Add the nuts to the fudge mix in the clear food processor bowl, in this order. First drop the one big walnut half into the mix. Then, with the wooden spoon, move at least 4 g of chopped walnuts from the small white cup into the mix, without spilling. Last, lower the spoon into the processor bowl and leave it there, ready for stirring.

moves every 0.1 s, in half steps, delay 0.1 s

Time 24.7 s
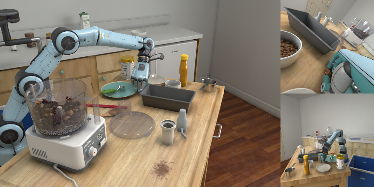C526 R504649550500600500477500403012t520534628i521575629m507552586r488548576l475547569e415571527

Rt501503499m500500496r500500497l501500497
Ri501497500r500500497l500500497
Rm500500496r500500497l500500497
Rt500502500i500497500m500500496r500501497
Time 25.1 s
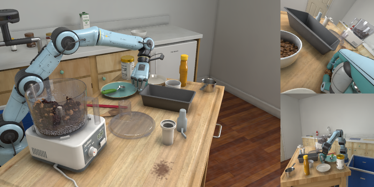C526 R504649550500600500477500403009t521536627i521574629m507552581r489548572l475547565e415571527

Rl500501498
R500502500m500501498r499501498
R500498500t500503499i500497499r499501498
R500492500r499502499l500501499
R500484500r500502499
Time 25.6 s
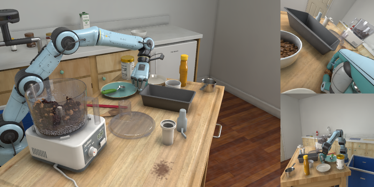C526 R504649550500600500477500403009t521536627i521573629m507553577r488549569l474548563e415571527

R500478500
R500472500
R500468500
R500458500t500503499i500496499
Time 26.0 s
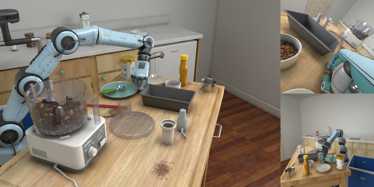C526 R504646550500600500477500403009t521537627i521573629m507553577r488550568l474549562e414570527

R500448500
R498436500
R498434500t501504499i501496499
R500446500
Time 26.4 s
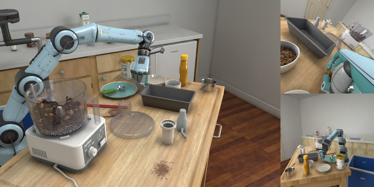C526 R504638550500600500477500403008t521536628i521572629m507553577r488550568l474549562e413569526

R500466500
R500482500
hold
hold
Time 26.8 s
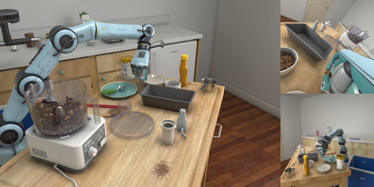C526 R504631550500600500477500403008t521537628i522572630m507553577r488550568l474549562e413568526

hold
R493484487500498500500
R485466475500496500500
R476440456500494500500
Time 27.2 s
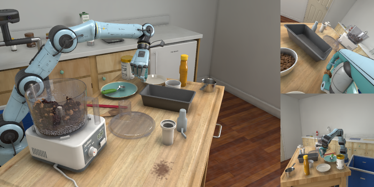C526 R503630549500600500477500403008t521537628i522572630m507553577r488550568l474549562e413568526

R469420444500492500500
R464404431500490500500
R458396424500488500500
R457392420498488500500
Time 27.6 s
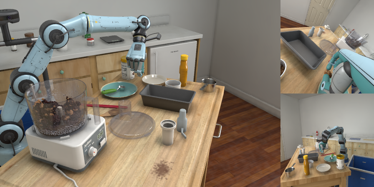C526 R499618540500600500482500402008t521537628i522572630m507553577r488550568l474549562e406562520

R454390417498488500500
R453392415498488500500
R451394413500486500500
R449400408500484500500
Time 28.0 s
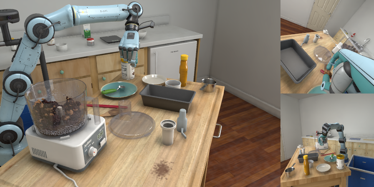C526 R490598525500600500490500401008t521537628i522572630m507553577r488550568l474549562e392552509

R446408402500484500500
R444418395498482500500
R441428391498482500500
R438438386498480500500
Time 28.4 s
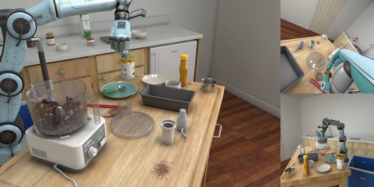C526 R481584509500600500500500400008t521537628i522572630m507553577r488550568l474549562e378545500

R435446383498480500500
R434456379500478500500
R432464379500478500500
R431474377500476498500
